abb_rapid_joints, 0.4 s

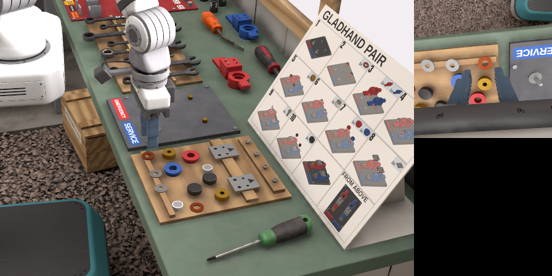R joints 58 30 107 0 43 -66, 328 -436 69, 0 0 -100, -14 99 0, 33. Torso joints 500. Base. Camera 193 -1447 775, 20 80 -57, 98 -20 5
MoveAbsJ [58.3,30.0,107.2,-0.4,42.8,-65.8], vmax, fine, tool0;
g_MoveTo 33.5;
Set_torso [500.2];
Set_base [0.0,0.0,0.0];

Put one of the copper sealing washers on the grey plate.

MoveAbsJ [58.4,30.4,107.6,-0.3,41.9,-65.9], vmax, fine, tool0;
Set_base [0.2,0.0,0.0];
